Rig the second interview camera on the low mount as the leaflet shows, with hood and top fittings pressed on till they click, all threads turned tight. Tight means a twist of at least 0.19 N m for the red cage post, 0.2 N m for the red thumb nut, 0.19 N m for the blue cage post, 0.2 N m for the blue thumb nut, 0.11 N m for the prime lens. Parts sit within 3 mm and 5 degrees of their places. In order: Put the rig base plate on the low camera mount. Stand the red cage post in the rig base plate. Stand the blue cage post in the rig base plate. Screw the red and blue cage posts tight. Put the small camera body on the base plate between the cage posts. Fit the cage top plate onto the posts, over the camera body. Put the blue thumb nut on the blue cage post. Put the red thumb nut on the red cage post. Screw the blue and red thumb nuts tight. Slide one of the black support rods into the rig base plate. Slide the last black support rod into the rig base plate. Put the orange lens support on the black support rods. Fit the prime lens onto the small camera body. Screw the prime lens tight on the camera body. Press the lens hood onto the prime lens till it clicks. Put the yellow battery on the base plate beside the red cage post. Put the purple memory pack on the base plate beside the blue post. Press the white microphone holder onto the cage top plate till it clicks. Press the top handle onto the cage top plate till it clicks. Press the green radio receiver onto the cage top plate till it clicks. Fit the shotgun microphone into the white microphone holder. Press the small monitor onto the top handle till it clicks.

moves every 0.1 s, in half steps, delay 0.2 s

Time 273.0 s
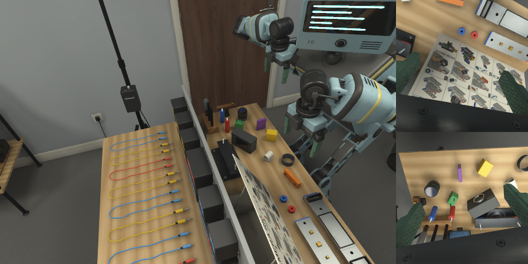C543 R570652504500600500541500409110e543621573 L565650397499600500542500409110e637620385

hold
R500496500e495506493 L500496500e497506497
R500486500e485516482 L500484500e490514491
R502472499e482514475 L502470499e486510491
R502460499e485504472 L500458500e484500493
R503450501501500502500e489494472 L501450502498500501500e483488500
R503442501499500503500e498478477 L501444502e489474504
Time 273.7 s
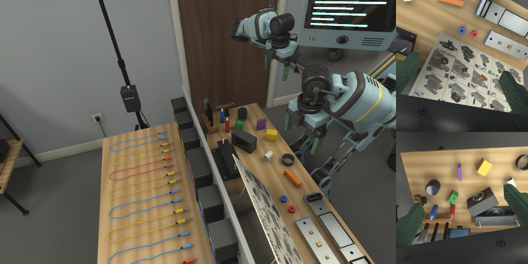C543 R570646504500600500541500409110e540623568 L565643397499600500542500409110e634621383

R505440502497500503500e505460492 L502446499e496462506
R508444503498500505500e510448503 L500452500e502456506
R508442505498500507500e513440506 L501454502500500500500e502454506
R510436505498500507500e516436507 L500454500e503454507
R512436504497500508500e517436506 L500456500e503456507
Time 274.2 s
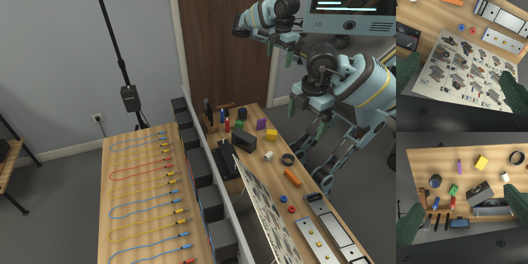C543 R572632505496600498541500409110e540615566 L565630397499600499542500409110e632614385

R513442506497500508500e516442507 L500460500e502460506
R514436508497500508500e519436510 L500458500e502458506
R516432507497500508500e521430511 L500458500e503458507
R518432508497500508500e524430512 L500462500e503460507
R518440508497500508500e522438513 L497470499e503464507
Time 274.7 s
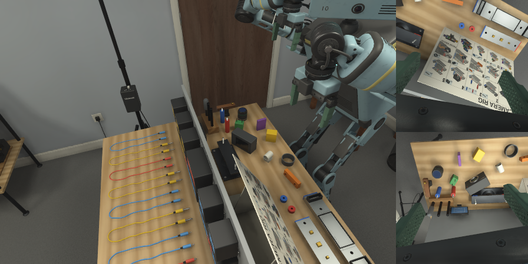C543 R576612507488599495541500409110e546594568 L565617397499600499542500409110e633599387

R511458506496500506500e516452513 Le504472505
R503484503e507478508 L497502499501500497500
R500498500
hold
hold
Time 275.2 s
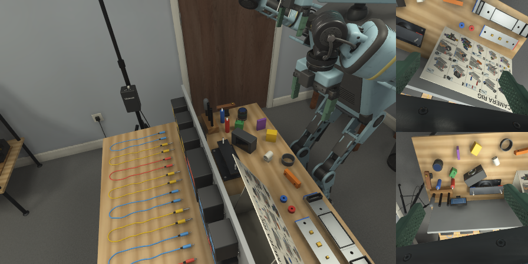C543 R578604508485599493541500409110e549584571 L565615397500600500542500409110e633594388

hold
hold
B503504497
B509510492
B516517486
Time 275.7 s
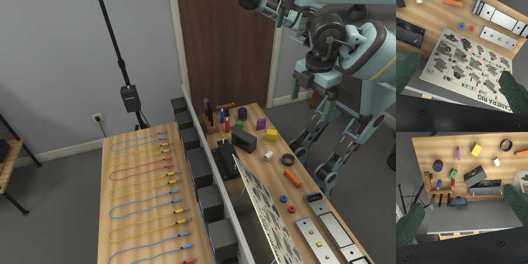C543 R578603508484598492541499409110e550584570 L565614397500600500542500409110e633594388

B522523480
B527528476
B529532474
B530533473
B530532473
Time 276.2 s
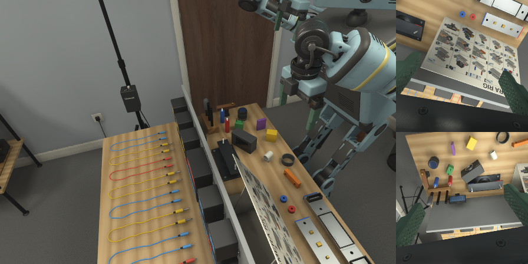C543 R573603499484598493535499406110e549584564 L552614389500600500536500407110e621594377

B529530474
B526527477
B521522481
L501498502 B515516486
B508510492
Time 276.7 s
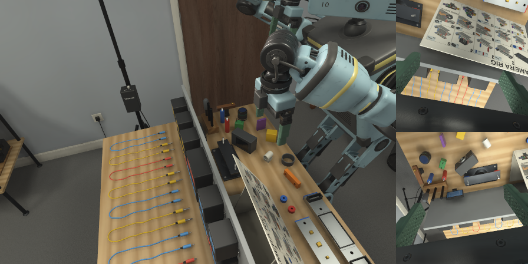C543 R563603485483598495525500403110e546584552 L531614378500600500526500403110e597594358

R503498505
hold
hold
hold
hold
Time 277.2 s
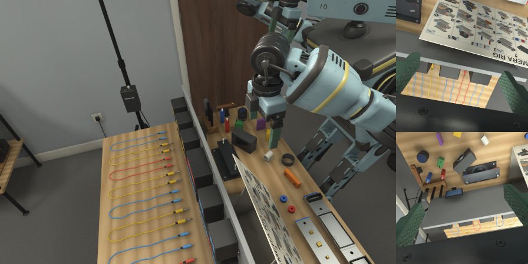C543 R562603484483598495524499403110e545584550 L529614377500600500525500403110e594594356

hold
hold
L501498502
hold
hold
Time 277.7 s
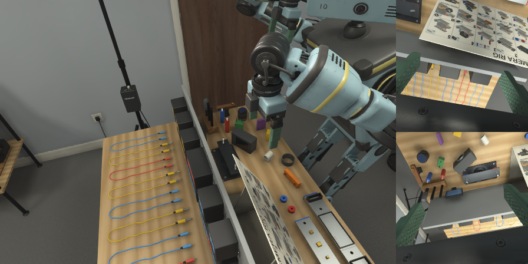C543 R562603484483598495524499403110e545584550 L528614377500600500525500403110e594594356

hold
L500500500
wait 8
R495512503500502500460e506496513 L506508499500504500466
R489526505499506498460e511494529 L516520495500510500500e519502481
R479548511498512497460e514496545 L532540492500518500500e543502466
R469570515498518497460e517502553 L548560487500528500500e562500452
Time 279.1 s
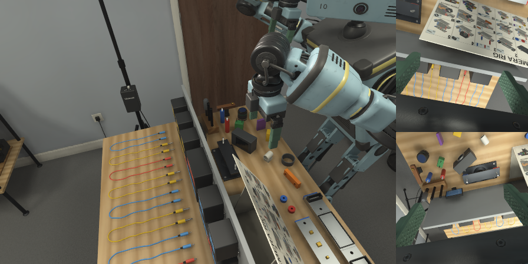C543 R561605484483598496523499403102e546583553 L529615377500600500523500403099e596594354

R459590518497522495464e504524552 L562584483500538500500e574516445
R454600521499524494500e490548541 L572598479500544500500e571540440
R453604522499524494500e484560536 L574602480502546499500e571554444
R452606521499524494500e486562534 L573604481502546499500
R453606522497524495500e491560531 L573602481500546500500
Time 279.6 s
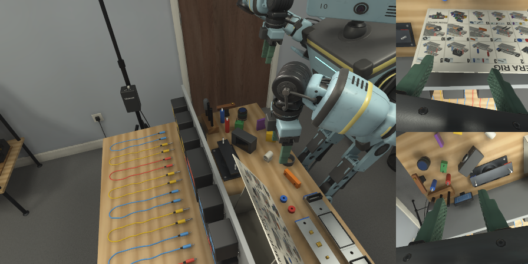C543 R551627488487599497504497400044e546592566 L545636372499600499491499400076e614601339

R455606523500526496500 L571604482500546500500
R453606522500526496500 L572606484500544500500
R452604521500524496500 L572604484500544500500
R453604522500524496500 L570606485500546500500
R453606522500526496500 L570604485500546500500
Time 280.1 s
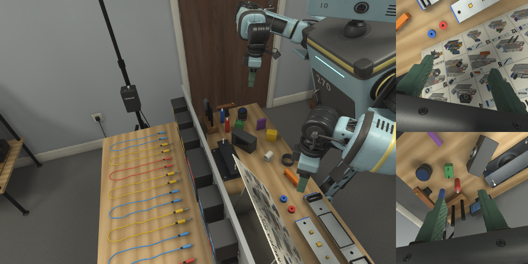C543 R539653493491600498483496402044e544605572 L562661368499600500454499411076e630613331

R453606522500526496500 L570604485500546500500
R454606521500524496500 L570606485499546498500
R454604521500524496500 L570606485499546498500
R454602521500526496500 L569604486500546500500
R458594519501524497500 L563596487501542502500
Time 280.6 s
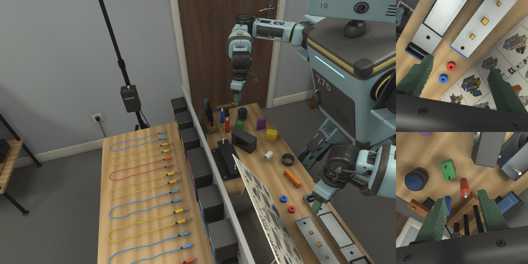C543 R525685500497600499458498409044e544624575 L583693363499600499418499443076e653625329

R463580516501518497500 L553584486500536500500
R474556511502512499500 L538562488500526500500
R484534508500508500500e497508495 L524540492500516500500
R492514503 L514518496500508500500
hold
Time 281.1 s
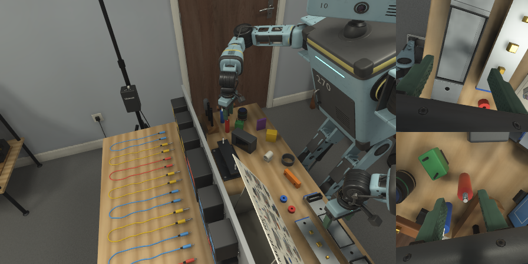C543 R516706504500600500443500418044e543632574 L597715360499600500404499472076e661628330

hold
L498500501
L498502501
L500514500
L499526498
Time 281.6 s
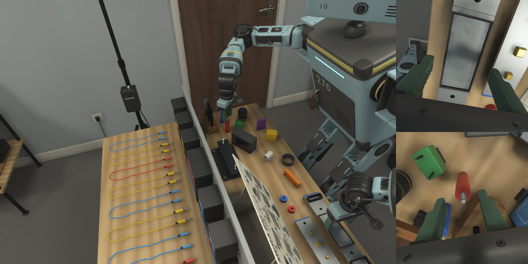C543 R515707504500600500442500419044e543632574 L598717360499600500403499475076e662628330

L500540500
L500548500501500497500
L500544500
L497532499
L500520500
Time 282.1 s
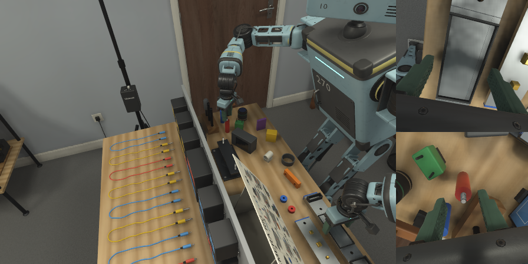C543 R515707504500600500442500419044e543632574 L598726360500600500403500475076e655631329

L500512500500500500460
L500506500500500500460
L500500500500500500460
L499498498498500501460
L500498500498500501490
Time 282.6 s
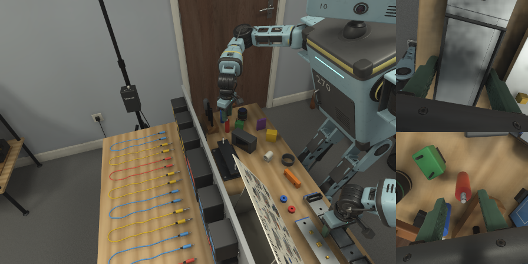C543 R515707504500600500442500419044e543632574 L598730360500600500403500475058e654632329

L500498500500500500490
L500498500500500500490
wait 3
L500490500
L498480501
L497458502
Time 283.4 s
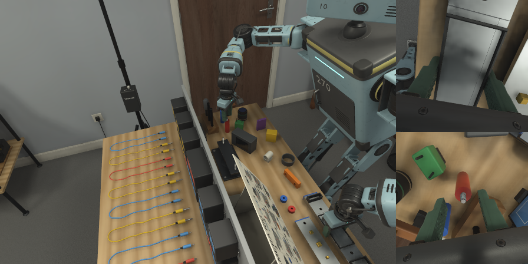C543 R515707504500600500442500419044e543632574 L598730360500600500403500475058e654632329

R501500502 L497442507
L487430520
L475432539
L460444565e443492495
L449456585e409498498
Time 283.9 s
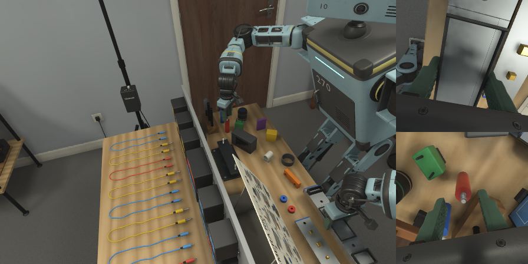C543 R515707504499600500442500419044e543632574 L595716364500600500403500474058e656629329

L441458595e387498504
L441462602e378498512
L439460603501502502500e372496525
L439462603e372496537
L439464603e376490546
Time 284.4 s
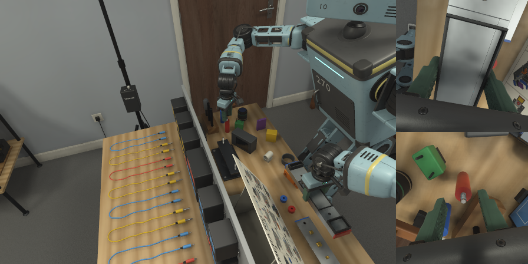C543 R515707504500600500442500419044e543632574 L580706389500600500403500474058e626629332

L438466602e380492560
L437466603e387492568
L437470603e395492577
L433472600e405492582
L429474598501502502500e415494588
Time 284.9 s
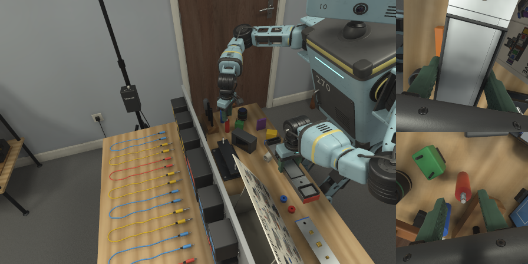C543 R515707504500600500442500419044e543632574 L563699417500600500403500474058e593627349

L424482594e425498589
L419486590e433500593
L412496583e443504594
L405504571e454510592
L397516554e462518587
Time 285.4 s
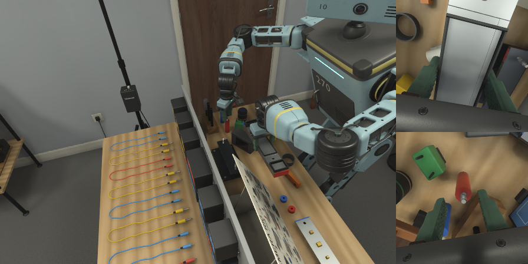C543 R515707504500600500442500419044e543632574 L542696442500600500403500475058e573627374

L396528536e471524582
L402534516e480526571
L416532501e488524557
L441526492e494520539
L465516489e495514522
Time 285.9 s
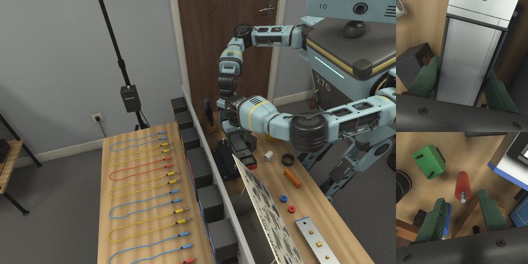C543 R515707504500600500442499419044e543632574 L516704452500600500403500475058e566634395

L483504492e498504508
Le498500501
hold
hold
hold
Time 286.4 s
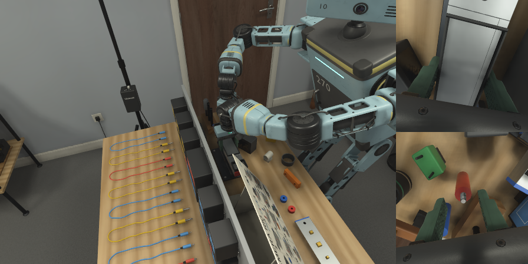C543 R515707504500600500442500419044e543632574 L512707451500600500403500475058e566636398

hold
L501496497
L501498497500502500500
L501500497
L500502500
L500504500
L500504500
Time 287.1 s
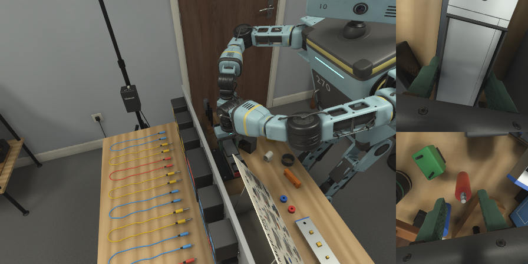C543 R515707504500600500442500419044e543632574 L512708450500600500403500476058e566637398

L500504500
L500506500
L500508500
L500504500
L500504500
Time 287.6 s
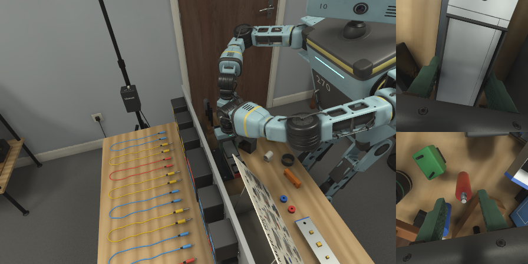C543 R515707504500600500442500419044e543632574 L512711450500600500403500476058e566638398

L500504500
L500504500
L500504500
L500504500
L500506500
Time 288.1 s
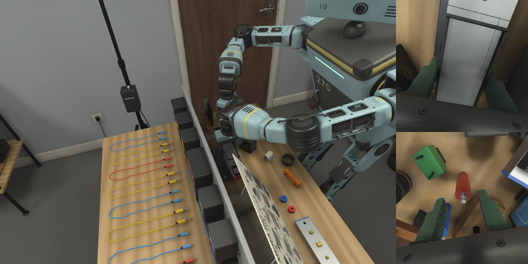C543 R515707504500600500442500419044e543632574 L512713450500600500403500476058e566640399

L500506500
L500506500
L500504500
L500504500
L500502500
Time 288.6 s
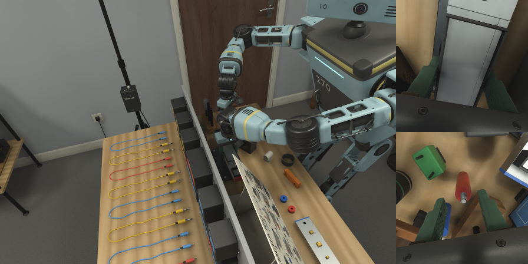C543 R515707504500600500442500419044e543632574 L512716450500600500403500476058e567642400

L500502500
hold
hold
E498502
E482514
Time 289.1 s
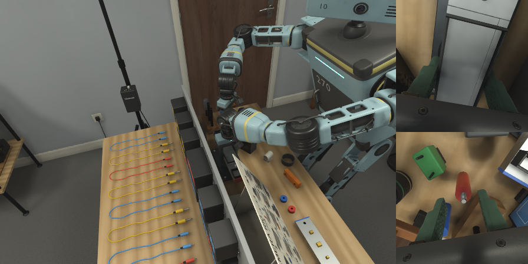C543 R515707504500600500442500419044e543632574 L511718450500600501403500476058e567642400

E453537
E418564
E390585
E377596
E381592
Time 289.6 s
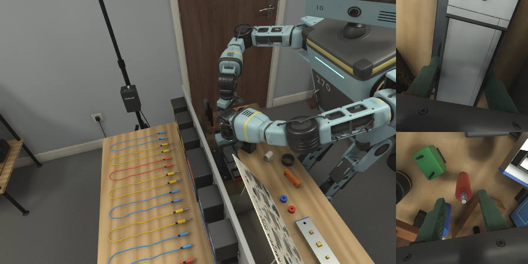C543 R515707504500600500442500419044e543632574 L511718450500600501403500476058e567642400

E403575
E438548
hold
hold
hold
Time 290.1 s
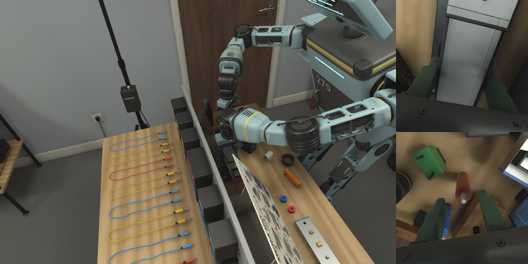C543 R515707504500600500442500419044e543632574 L512718450500600501403500476058e567642400

hold
hold
hold
L500494500500500500500
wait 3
R500512500 L500496500500500500510
R500528498500502500500 L500504500500502500509
R500542498
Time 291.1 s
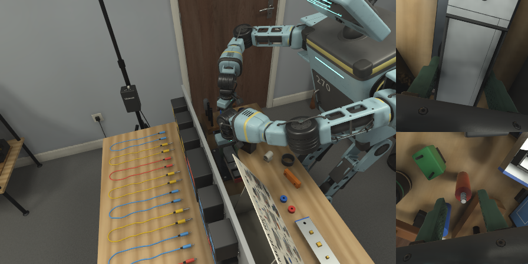C543 R515707504499600500442499419044e543633574 L512718450500600501403500476058e567642400

R501550496
R499544498
R500534500
R500520500500500500500
R500512500500500500460
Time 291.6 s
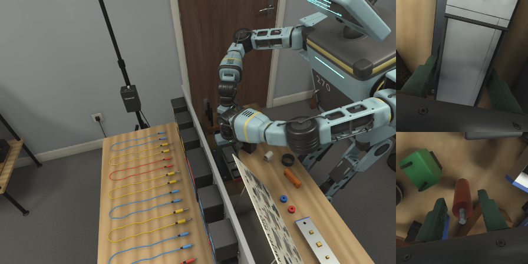C543 R515718503500600500441500419044e543638571 L511718450500600501403500477067e567643400

R500504500500500500460
R500502500500500500466
hold
hold
R500492500 L500492498
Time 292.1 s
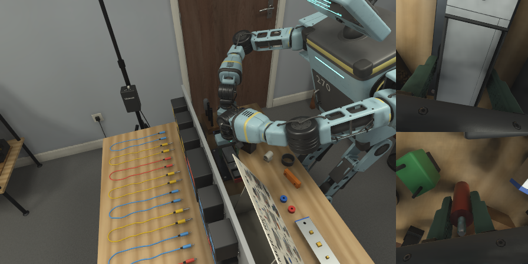C543 R515720504500600500441500419024e543639571 L512718450500600501403500477067e567643400

R500482500 L501480496
R499462498 L503460488
R501448494500504500500 L510444476
R502434482500510500500 L525434457
R504426466500520500500e488466483 L545438443e517456416
R504428441500534500500e477468459 L564448434
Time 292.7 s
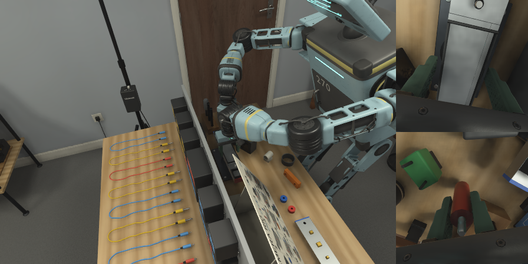C543 R515712503500600500439500420024e543634572 L513709446499600501403500477067e568637390

R506436419500544498500e472474439 L581462432
R508448403500552498500 L590476430
R506458394500556500500 L592480428
R505472390500558502500 L596486429
R504478386500558502500 L596486429
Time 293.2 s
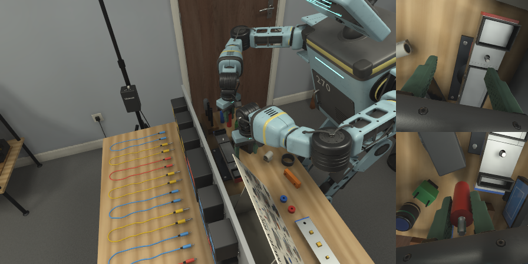C543 R517695483501600500414501448024e536628554 L533697428499600501403499477067e579629364

R504486384500558500500 L595484427e577482422
R502496383500558500500 L592484428e582480428
R502504385500556502500 L584484436
R501512389500552502500 L571488446
R496516400500540502500 L551490461
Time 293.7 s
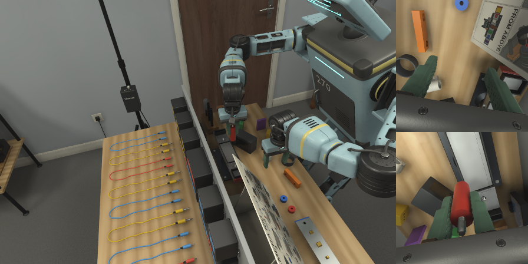C543 R518691452501600500400501500024e534629524 L558693410499600501403499477067e601625343

R496524419500528502500 L531494477
R495524445500516502500 L513496489
R495518470500508502500
R497508487
hold
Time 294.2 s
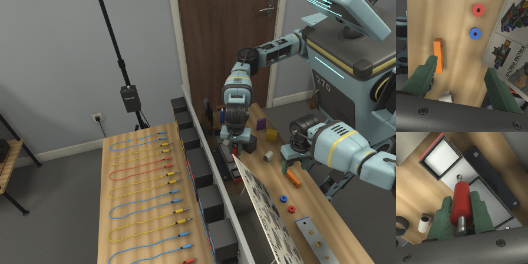C543 R518696430501600501404500528024e540633503 L568691402500600501403500477067e610625338

hold
hold
R500502502
R501506502499498498500
R504510501
R502508500
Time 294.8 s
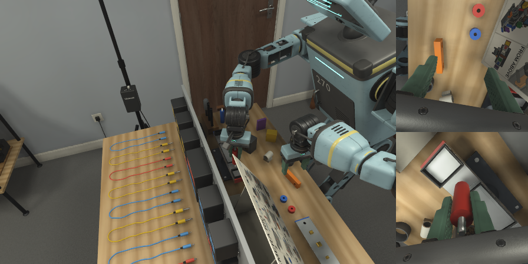C543 R518697429500600500404500529024e540633503 L568691402500600501403500477067e610625338

R500508500
R500508500
R500508500
R500508500
R500506500
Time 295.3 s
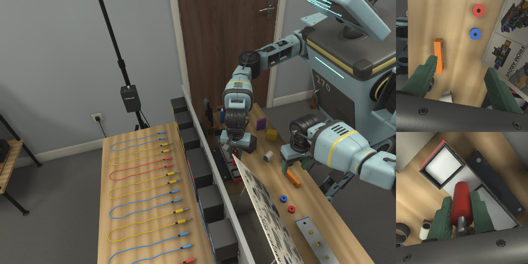C543 R518700429501600500404501528024e540635503 L568691402500600501403500477067e610625338

R500506500
R498504500
L500502500
L500502500
hold
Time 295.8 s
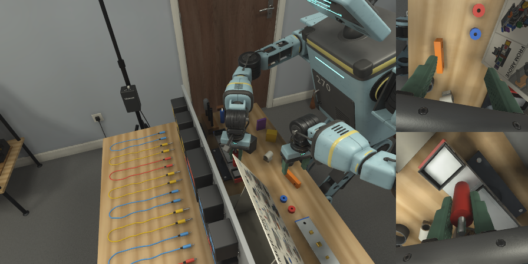C543 R518701429501600500404501528024e540635502 L568691402500600501403500477067e610625338

hold
R498504500500548500500
R498506500500598500500
R498506500500618500500
R498506500500620500500
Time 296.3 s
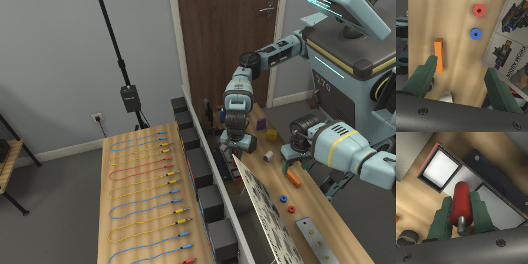C543 R518701429501600500419501559024e540635503 L568691402500600501403500477067e610625338

R498506500500620500500
R498506500502620500500
R498506500502618500500
R498506501502618500500
R498506501502620500500
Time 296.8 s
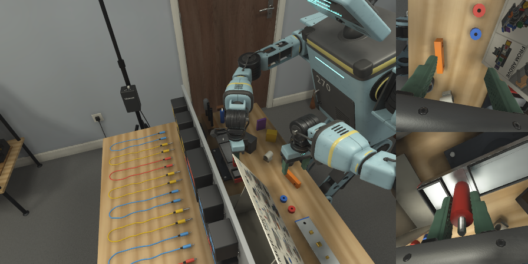C543 R518701429501600499516501599024e540636503 L568691402500600501403500477067e610625338

R498506501502612500500
R498506501502572500500
hold
hold
hold
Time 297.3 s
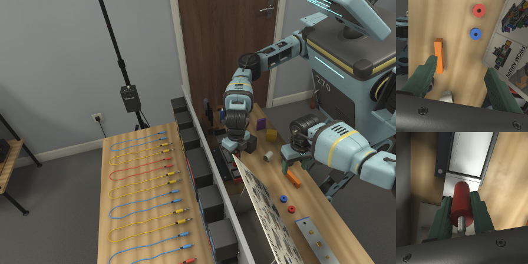C543 R518701429501600499579500561024e540637503 L568691402500600501403500477067e610625338

R498500500500500500500
hold
hold
hold
R500500500
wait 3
R500504500500500500510
R500506502500502498500
hold
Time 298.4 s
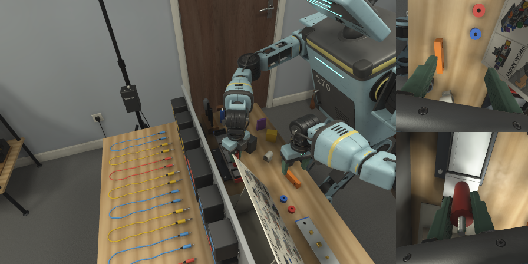C543 R518701429501600499579500561034e540637503 L568691402500600501403500477067e610625338

R500500500
R500492498
R500482500 L500500500500498500477
R500464500 L497500505500494500500
R500448502 L489498512498488500500
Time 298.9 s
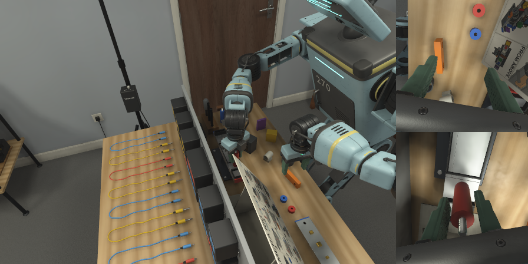C543 R518700429502600499579499561034e540637503 L568691402500600501403500476058e610625338

R499438504502496500500 L472498522498472500500
R499438512502490500509 L452496533500452500500
R496450532500472500500 L429494546500432500500
R494468558500452500500 L412488554500418500500e421496559
R493492587500430500500 L402484560500412500500e421492567
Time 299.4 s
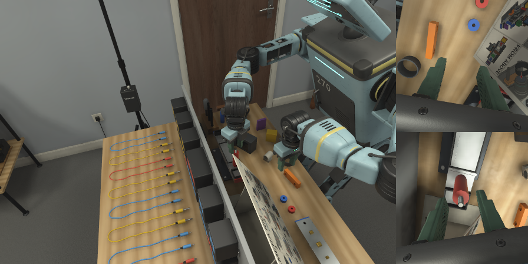C543 R518685432501600500573499569043e538629507 L558690409500600500417500444044e598625345

R492508605498412500500 L401482560500410502500e426492572
R492518615500402498500 L400488555498410501500e432498576
R491522617500398498500 L401494549500412500500e437502579
R492526615500398500500 L405498540500420500500e449504574
R492530615500398500500 L418502531500432502500e461504564
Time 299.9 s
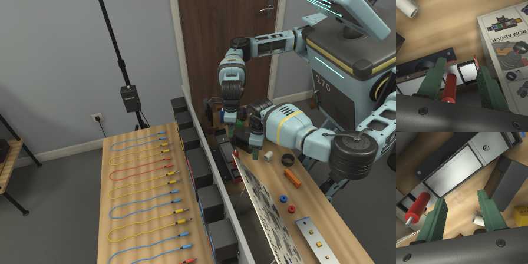C543 R515686460501600500501500600043e533629536 L531687424500600500485500401044e579624365

R494534614500396498500 L441506520500452502500
R493534612500398498500 L462504511500472502500
R495538610500400500500 L483504502500488502500
R494536608500402500500 L494500499500496502500
R494536606500402500500
